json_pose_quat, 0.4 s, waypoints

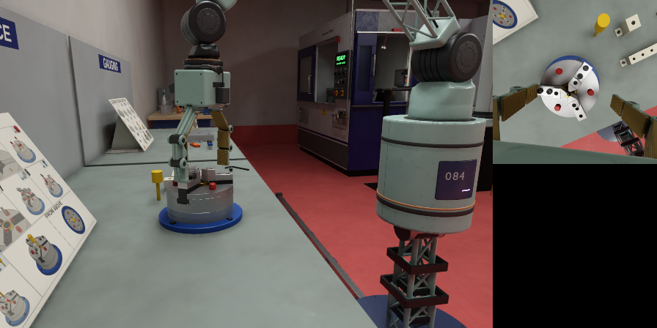R 183 -738 109, -1 -3 -100, -83 56 -1, 176. Camera 976 -756 307, -96 15 -22, 16 99 -1
{"arm": {"position": [0.183, -0.738, 0.109], "rotation": [0.012, 0.470, -0.882, 0.010], "gripper": 0.176}}

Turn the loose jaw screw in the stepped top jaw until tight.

{"arm": {"position": [0.200, -0.701, 0.109], "rotation": [0.000, 0.212, -0.977, -0.003]}}
